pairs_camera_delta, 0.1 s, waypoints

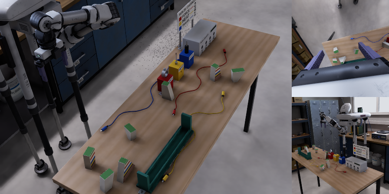R -367 -109 1516, 6 74 67, 55 -58 60, 110. Base. Camera 1296, -6 -74 -67

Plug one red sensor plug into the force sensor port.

position x=+0 y=+0 z=+0 | base forward=+5 left=+7 turn_left=+0.2
